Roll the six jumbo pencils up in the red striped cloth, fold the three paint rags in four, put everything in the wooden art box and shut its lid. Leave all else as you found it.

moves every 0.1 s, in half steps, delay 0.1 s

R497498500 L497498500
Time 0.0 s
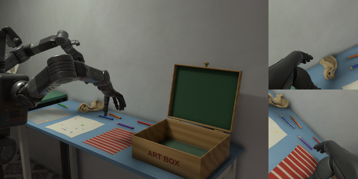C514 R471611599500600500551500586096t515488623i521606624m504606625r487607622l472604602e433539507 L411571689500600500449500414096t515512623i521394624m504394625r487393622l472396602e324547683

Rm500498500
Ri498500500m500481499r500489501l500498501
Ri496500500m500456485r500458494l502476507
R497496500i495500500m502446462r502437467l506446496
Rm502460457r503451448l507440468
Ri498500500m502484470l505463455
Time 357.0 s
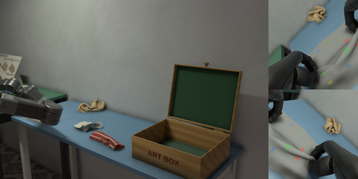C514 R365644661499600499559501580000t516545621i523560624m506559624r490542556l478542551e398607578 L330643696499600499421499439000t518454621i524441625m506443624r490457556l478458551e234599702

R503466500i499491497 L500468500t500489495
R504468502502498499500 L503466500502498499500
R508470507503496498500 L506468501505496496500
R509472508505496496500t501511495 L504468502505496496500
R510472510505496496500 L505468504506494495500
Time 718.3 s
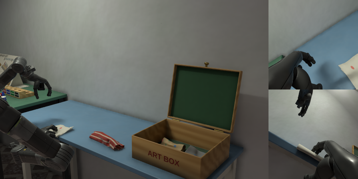C514 R386653611542546578530412536065t515507624i524587625m507587625r490540566l479539560e421635520 L366603649510599491436500423060t515491624i524416625m506416625r490460566l478461560e282600650

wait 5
R502500499
Rm499498500
hold
hold
R502500499
Ri499500501
R499500496m500497501
R494500492
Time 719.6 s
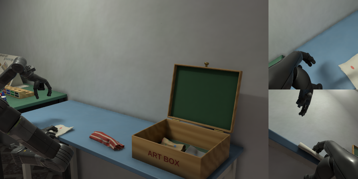C514 R386654611542546578530412536067t515507624i524588625m506589625r490540566l479539560e421636520 L366603649511599491436500423060t515491624i524416625m506416625r490460566l478461560e282600650

R491500489i500499500
R490500487m500496500e498500501
R489500486i500498500m500495499
R490498487m500494499
R491500489
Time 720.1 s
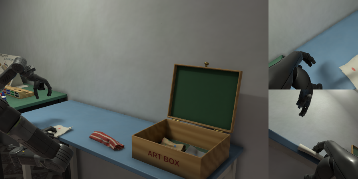C514 R384654609542546578530412536067t515507624i523588626m506589626r490540566l479539560e420636520 L366603649511599491436500423060t515491624i524416625m506416625r490460566l478461560e282600650

R494500492t500502500m500498500
R496498495i500501500
R499496498502500499500t501508500i500498500m500496499r500500499l500500499
R500494500503500498500t500504500i500497500m500495500r500500501l501500500
R500492500503500498500t500504500i500494500m500495500
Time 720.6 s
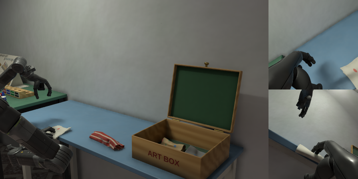C514 R383654608543545578529411535062t515511624i523587626m506588625r490540565l478539559e420636519 L366603649510599491436500423060t515491624i524416625m506416625r490460566l478461560e282600650

R499492498503500498500t500502500i500497500m500495500r500500501
R499490498t500504500i500494500m500495500
R500492500503500498500i500496500m500495500
R500492500503500498500t500503500i500494500m500495500
R502492499503500498500t500503500i500495500m500495500
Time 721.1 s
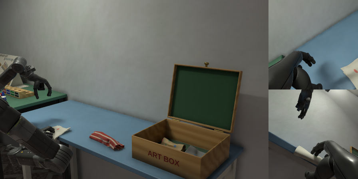C514 R383652608543543579528410534051t515515624i523581626m506582626r490540567l479539560e420636520 L366603649510599491436500423060t515491624i524416625m506416625r490460566l478461560e282600650

R502492499503500498500t500503500i500495500m500494500
R502492499t500503500i500494500m500494500
R499492498503500498500t500504500i500494500m500494500
R499492498t500504500i500494500m500494500
R499492498503500498500t500504500i500493500m500494500
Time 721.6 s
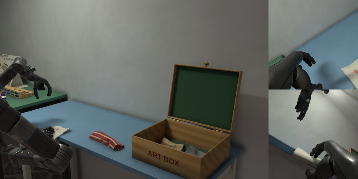C514 R383650609544540580526409531037t515521624i523572626m506573626r490540567l479539560e420636520 L366603649511599491436500423060t515491624i524416625m506416625r490460566l478461560e282600650

R502492499503500498500t500504500m500494500
R502492499t500504500i500493499m500494499
R502492499503500498500t500504500m500494499
R499492498t500505500i500494500m500494500
R499494498503500498500t500505500i500496500m500495500
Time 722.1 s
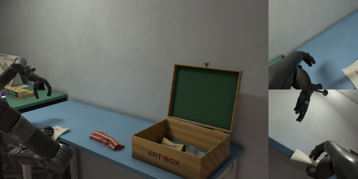C514 R384649609545537581524407529023t515526625i524563625m506565625r490540567l479539560e420636520 L366603649510599491436500423060t515491624i524416625m506416625r490460566l478461560e282600650

R499492498t500505500i500495500m500494500
R500492500503500498500t500505500m500494500
R502492499503500498500t500505500i500494500m500494500
R502492499503500498500t500505500i500494500m500493499e505494506
R502492499t499505500i500494500m500493499
